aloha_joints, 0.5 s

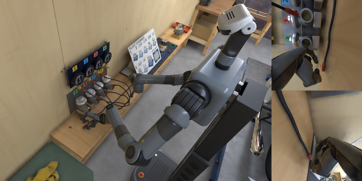R joints 19 12 -37 75 132 79 -138, 571 -203 29, 9 -76 -64, 97 -8 24, 7, tips 17 30 107, 25 63 109, 6 44 75, -13 40 67. L joints 7 42 -36 93 146 58 -137, 548 354 30, 28 71 -64, -96 17 -24, 7, tips 17 -30 108, 25 -62 109, 6 -43 75, -13 -40 67. Torso joints 839. Base. Camera 10 736 1039, 35 -60 -72, -78 -61 14
[0.121, 0.737, -0.628, 1.624, 2.544, 1.019, -2.390, 0.07, 0.017, -0.030, 0.108, 0.025, -0.062, 0.109, 0.006, -0.043, 0.075, -0.013, -0.040, 0.067, 0.324, 0.215, -0.638, 1.317, 2.303, 1.384, -2.414, 0.07, 0.017, 0.030, 0.107, 0.025, 0.063, 0.109, 0.006, 0.044, 0.075, -0.013, 0.040, 0.067, 0.839, 0.000, 0.000, 0.000]

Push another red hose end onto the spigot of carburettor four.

[0.142, 0.681, -0.652, 1.511, 2.481, 0.974, -2.330, 0.07, 0.017, -0.029, 0.107, 0.025, -0.062, 0.109, 0.006, -0.043, 0.075, -0.013, -0.040, 0.067, 0.350, 0.171, -0.641, 1.183, 2.272, 1.332, -2.339, 0.07, 0.017, 0.030, 0.107, 0.025, 0.062, 0.109, 0.006, 0.044, 0.075, -0.013, 0.040, 0.067, 0.838, 0.000, 0.000, 0.000]
